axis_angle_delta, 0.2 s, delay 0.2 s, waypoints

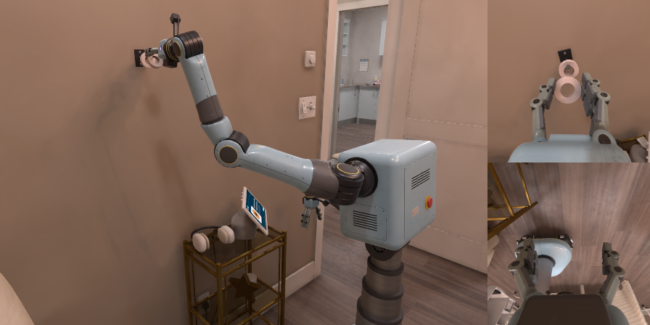R 496 -241 641, -11 0 -99, 0 -100 0, 104. L 602 518 1474, 99 -10 -10, -12 -96 -24, 45. Camera -445 1075 1451, 71 -64 -29, -67 -74 -1

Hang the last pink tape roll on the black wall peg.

right position: 0.0 0.0 0.0
left position: 2.6 -0.8 2.1; rotation: 0.11 0.97 0.22 0.9; gripper: 3.4
